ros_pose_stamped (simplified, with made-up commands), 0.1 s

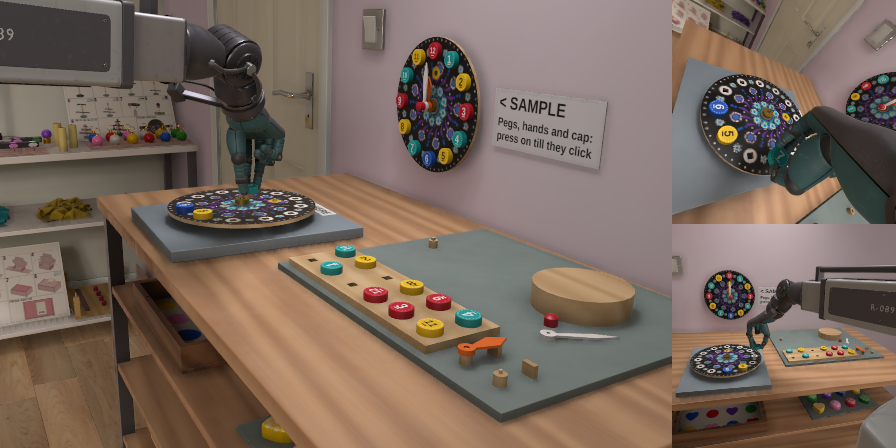R 639 224 107, 0 -1 -100, 72 69 -1, 23, tips 15 28 122, 24 66 123, 7 66 123, -8 28 65, -17 31 56. Base. Camera 137 -738 350, 55 79 -27, 82 -57 2
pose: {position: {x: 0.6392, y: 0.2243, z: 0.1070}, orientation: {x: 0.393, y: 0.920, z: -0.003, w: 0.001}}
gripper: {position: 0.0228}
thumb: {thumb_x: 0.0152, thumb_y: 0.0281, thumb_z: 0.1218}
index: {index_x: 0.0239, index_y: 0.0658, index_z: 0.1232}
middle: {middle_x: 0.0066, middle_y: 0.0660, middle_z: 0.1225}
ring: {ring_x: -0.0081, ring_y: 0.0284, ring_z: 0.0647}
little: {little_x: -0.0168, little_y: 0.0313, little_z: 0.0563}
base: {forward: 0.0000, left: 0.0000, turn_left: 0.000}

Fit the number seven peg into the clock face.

pose: {position: {x: 0.6237, y: 0.2861, z: 0.1117}, orientation: {x: 0.498, y: 0.867, z: -0.001, w: 0.005}}
gripper: {position: 0.0079}
thumb: {thumb_x: 0.0170, thumb_y: 0.0467, thumb_z: 0.1150}
index: {index_x: 0.0219, index_y: 0.0539, index_z: 0.1205}
middle: {middle_x: 0.0062, middle_y: 0.0563, middle_z: 0.1190}
ring: {ring_x: -0.0083, ring_y: 0.0283, ring_z: 0.0636}
little: {little_x: -0.0163, little_y: 0.0313, little_z: 0.0571}
base: {forward: 0.0001, left: 0.0000, turn_left: 0.000}
